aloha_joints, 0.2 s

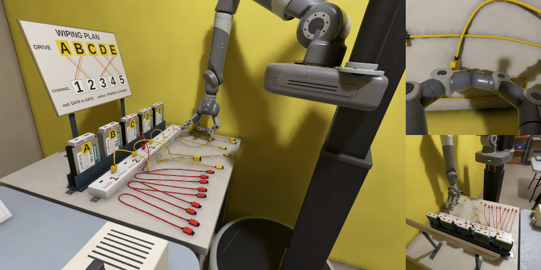R joints 10 56 1 118 10 3 -38, 493 -61 59, 6 2 -100, 96 28 6, 0, tips 0 -13 158, 30 116 165, 0 7 160, -30 116 164. Torso joints 864. Base. Camera -53 755 454, 52 -76 -39, -80 -59 8
[0.177, 0.980, 0.021, 2.061, 0.180, 0.057, -0.662, 0.00, 0.000, -0.013, 0.158, 0.030, 0.116, 0.165, 0.000, 0.007, 0.160, -0.030, 0.116, 0.164, 0.864, 0.000, 0.000, 0.000]

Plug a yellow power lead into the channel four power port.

[0.177, 0.980, 0.021, 2.061, 0.180, 0.056, -0.662, 0.00, 0.000, -0.012, 0.157, 0.030, 0.117, 0.164, 0.000, 0.005, 0.159, -0.030, 0.111, 0.167, 0.864, 0.000, 0.000, 0.000]
